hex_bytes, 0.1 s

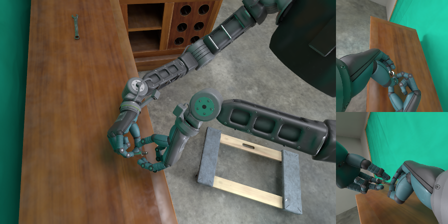R -29 574 184, 34 42 -85, -62 -58 -53, 0, tips 17 35 106, 20 50 107, 6 45 63, -10 43 56. L -1 550 193, -82 56 12, -23 -50 84, 30, tips 15 -24 125, 24 -69 125, 7 -69 125, -10 -40 66. Base. Camera 1629, 11 85 51, 99 -13 0

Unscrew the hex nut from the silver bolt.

800800800800800800FFF800800800800800800800800800800800800800800800800800800B09800800800800800800800800800800800800800800800
